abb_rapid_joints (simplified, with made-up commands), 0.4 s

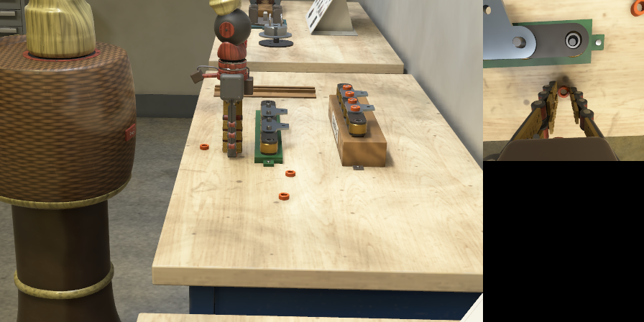R joints 5 16 45 104 0 15 -17, 464 -35 23, 0 0 -100, 21 -98 0, 23. Torso joints 328. Base. Camera 891 -1743 623, -22 92 -34, 97 23 1
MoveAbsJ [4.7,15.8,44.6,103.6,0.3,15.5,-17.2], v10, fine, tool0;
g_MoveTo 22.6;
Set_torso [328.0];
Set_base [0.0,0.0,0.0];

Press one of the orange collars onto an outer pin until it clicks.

g_MoveTo 9.2;
Set_base [0.1,0.0,0.0];
